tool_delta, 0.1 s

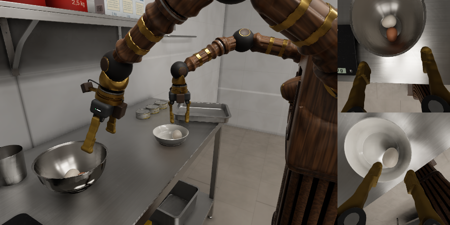R 49 331 835, 3 100 -2, 100 -2 5, 47. L -186 258 511, -31 94 10, 26 -1 96, 100. Camera 437, 0 34 94, 100 -1 0

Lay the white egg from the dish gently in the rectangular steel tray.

R499493512501500503500 L500500500
